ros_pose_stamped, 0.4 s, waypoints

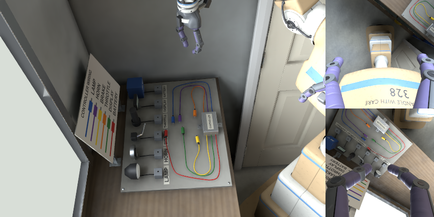R 328 -460 1397, 0 0 -100, 0 100 0, 27, tips 0 -22 146, 0 21 146. L 285 -2 1446, 0 0 -100, 0 -100 0, 126, tips 0 75 146, 0 -74 147. Base. Camera 819 153 2090, -31 -54 -79, -79 60 -10
right_pose: {position: {x: 0.3285, y: -0.4604, z: 1.3966}, orientation: {x: 0.000, y: -1.000, z: -0.001, w: 0.002}}
right_gripper: {position: 0.0267}
right_thumb: {thumb_x: 0.0000, thumb_y: -0.0219, thumb_z: 0.1458}
right_index: {index_x: 0.0000, index_y: 0.0215, index_z: 0.1464}
left_pose: {position: {x: 0.2845, y: -0.0023, z: 1.4458}, orientation: {x: -1.000, y: 0.000, z: 0.001, w: 0.001}}
left_gripper: {position: 0.1261}
left_thumb: {thumb_x: 0.0000, thumb_y: 0.0746, thumb_z: 0.1460}
left_index: {index_x: 0.0000, index_y: -0.0740, index_z: 0.1466}
base: {forward: 0.0000, left: 0.0000, turn_left: 0.000}

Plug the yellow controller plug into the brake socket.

right_pose: {position: {x: 0.3278, y: -0.4611, z: 1.3967}, orientation: {x: 0.000, y: -1.000, z: 0.000, w: 0.001}}
right_thumb: {thumb_x: 0.0000, thumb_y: -0.0220, thumb_z: 0.1459}
right_index: {index_x: 0.0000, index_y: 0.0221, index_z: 0.1462}
left_pose: {position: {x: 0.2838, y: -0.0030, z: 1.4461}, orientation: {x: -1.000, y: 0.000, z: 0.000, w: 0.001}}
base: {forward: -0.0070, left: -0.0337, turn_left: 0.173}
